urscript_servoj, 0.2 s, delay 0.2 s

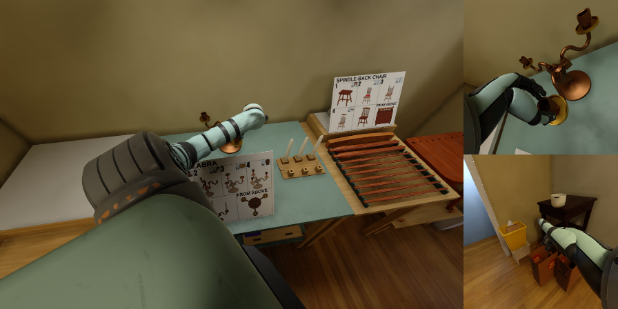R joints -28 44 44 99 55 -54 89, 278 -707 337, 74 6 -67, 8 -100 0, 0, tips 54 81 67, 19 68 88, 4 70 94. L joints 15 40 -3 84 48 -126 140, 405 533 203, 3 1 -100, 15 -99 0, 35, tips 13 -16 105, 20 -63 106, 6 -63 106. Torso joints 418. Base. Head 54 50. Camera 39 62 786, 37 52 -77, 81 -59 -1
servoj([-0.4814, 0.7700, 0.7691, 1.7249, 0.9651, -0.9352, 1.5569]) # right
rq_move(255) # right
set_thumb([0.054, 0.081, 0.067]) # right
set_index([0.019, 0.068, 0.088]) # right
set_middle([0.004, 0.070, 0.094]) # right
servoj([0.2578, 0.7042, -0.0532, 1.4614, 0.8341, -2.1997, 2.4435]) # left
rq_move(146) # left
set_thumb([0.013, -0.016, 0.105]) # left
set_index([0.020, -0.063, 0.106]) # left
set_middle([0.006, -0.063, 0.106]) # left
set_torso([0.418])
set_base([0.000, 0.000, 0.0000])
set_head([0.9432, 0.8732])

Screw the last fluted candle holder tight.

servoj([-0.4820, 0.7709, 0.7699, 1.7252, 0.9670, -0.9355, 1.5569]) # right
servoj([0.3090, 0.6509, -0.0262, 1.3959, 0.8449, -2.3269, 2.5817]) # left
rq_move(145) # left
set_head([0.9415, 0.8730])
